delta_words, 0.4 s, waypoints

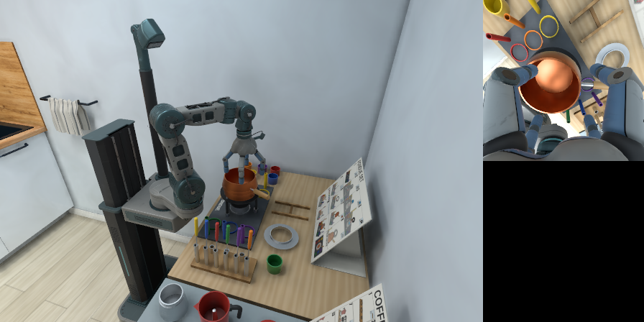R 12 583 945, 1 100 -1, -14 0 -99, 128, tips 0 -72 157, 74 0 157, 0 74 158, -75 0 158. Base. Camera 1671, 0 49 87, 100 0 0

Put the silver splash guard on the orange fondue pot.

R right 49 down 8 near 79 tipleft 1 close 26t500513500i485500500m500486500r514500500 B500500500
